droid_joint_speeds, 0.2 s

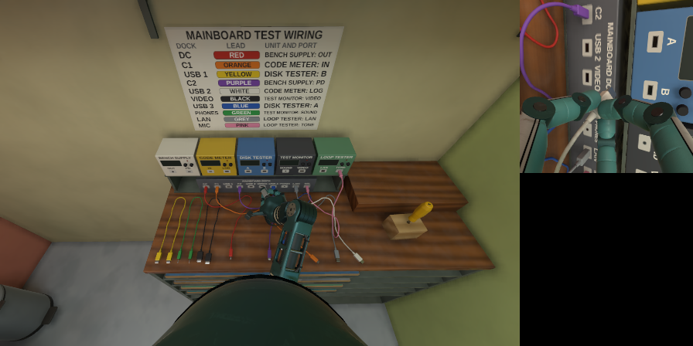R joints 20 7 113 36 -104 0, 549 -23 121, 88 24 -41, 48 -46 75, 4, tips 0 -15 152, 0 0 145, -14 8 152. Torso joints 722. Base. Head 0 50. Camera 107 0 763, 64 0 -77, 0 -100 0

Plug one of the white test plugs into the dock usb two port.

[-0.65, 0.20, -0.62, -0.01, 0.65, 1.51, 1.00, 0.000, 0.000, 0.000, 0.000, 0.000, 0.000, 0.000, 0.000, 0.000, 0.000, 0.000, 0.000, 0.00, 0.00, 0.00]
